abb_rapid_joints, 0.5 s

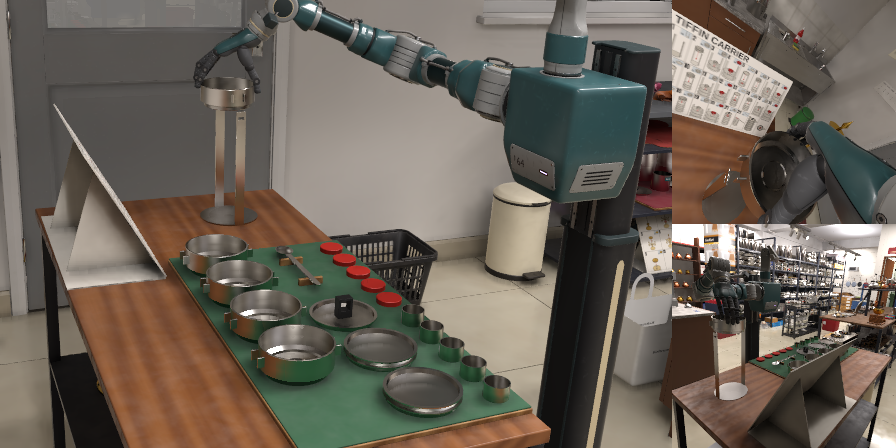R joints 100 89 -78 77 78 -72 10, 488 -623 312, 5 -1 -100, 92 -38 5, 96, tips 14 -19 119, 21 114 120, 4 114 122, -12 111 120, -28 104 102. Torso joints 659. Base. Camera 1129 1318 737, -41 -85 -34, -91 41 5
MoveAbsJ [100.1,88.6,-78.0,77.1,78.4,-71.8,9.8], vmax, fine, tool0;
g_MoveTo 96.0;
Set_thumb [14.2,-19.3,119.1];
Set_index [21.0,113.6,120.3];
Set_middle [4.5,113.9,121.6];
Set_ring [-12.4,111.2,119.6];
Set_little [-28.1,104.5,102.1];
Set_torso [658.7];
Set_base [0.0,0.0,0.0];

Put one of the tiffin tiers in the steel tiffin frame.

MoveAbsJ [99.4,90.8,-78.3,80.1,79.6,-69.9,12.1], vmax, fine, tool0;
Set_thumb [10.0,-1.0,123.2];
Set_index [18.7,94.6,126.1];
Set_middle [6.1,102.0,123.6];
Set_ring [-11.3,103.5,121.7];
Set_little [-28.1,104.6,102.4];
Set_base [0.0,-0.1,0.0];
